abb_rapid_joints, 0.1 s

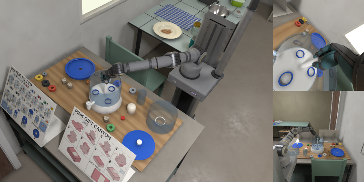R joints 6 69 -51 47 12 65 73, 545 -342 194, 0 0 -100, -22 -98 0, 10, tips 11 26 105, 21 48 105, 5 50 105. Torso joints 579. Base. Camera 1314 358 1317, -57 -34 -75, -62 78 11
MoveAbsJ [5.6,68.6,-51.4,47.4,12.2,64.7,72.5], vmax, fine, tool0;
g_MoveTo 9.7;
Set_thumb [11.3,26.5,104.5];
Set_index [21.0,48.0,105.2];
Set_middle [4.7,49.5,104.6];
Set_torso [578.7];
Set_base [0.0,0.0,0.0];

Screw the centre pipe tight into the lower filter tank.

MoveAbsJ [5.6,68.6,-51.5,47.4,12.1,64.8,72.5], vmax, fine, tool0;
g_MoveTo 0.0;
Set_thumb [14.3,40.5,100.5];
Set_index [19.0,41.0,103.2];
Set_middle [4.7,44.5,102.6];
